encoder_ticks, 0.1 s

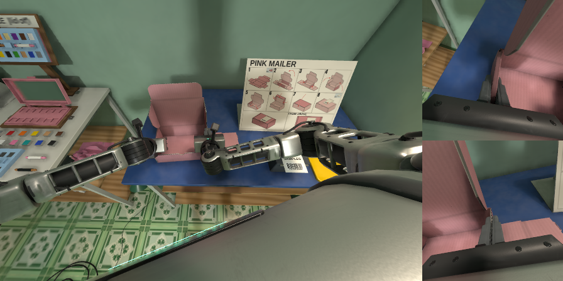R joints 41 31 -91 103 -25 -86 104, 475 -134 836, 89 -21 -40, -23 -97 0, 2. L joints 54 33 -91 100 14 -58 75, 501 77 818, 66 -16 -74, -24 -97 0, 8. Torso joints 450. Base. Head -19 55. Camera 107 -24 1312, 54 -19 -82, -33 -95 0
2514,2401,1012,3224,1767,1065,3229,2,2666,2424,1014,3187,2210,1387,2900,8,450,0,0,2048,1831,2674

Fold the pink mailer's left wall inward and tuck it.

2512,2397,1007,3213,1762,1069,3231,0,2666,2422,1016,3184,2203,1384,2905,4,449,0,0,2048,1832,2673
